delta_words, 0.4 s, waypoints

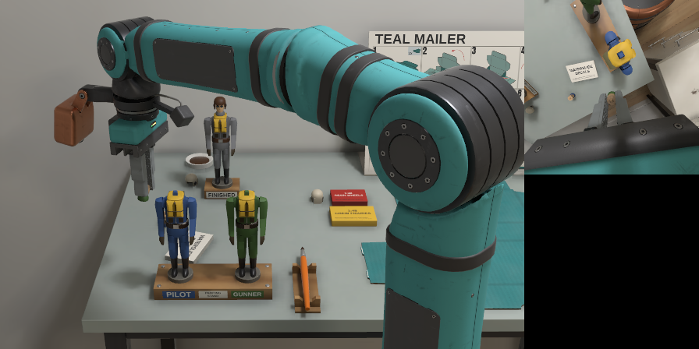R -188 551 1014, 1 100 -5, -29 -4 -96, 14. Base. Camera 718, 0 46 89, 100 0 0

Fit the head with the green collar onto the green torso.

R right 45 up 44 near 9 tipaway 5 ccw 38 close 4 B500500500
